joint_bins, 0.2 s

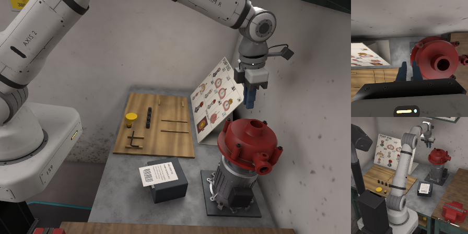R joints -12 37 72 -2 58 5, 725 137 322, 22 2 -98, 14 -99 1, 14. Torso joints 476. Base. Camera 507 -429 637, 1 82 -58, 99 7 11

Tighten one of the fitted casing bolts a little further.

130 112 157 129 120 167 32 128 128 128 128
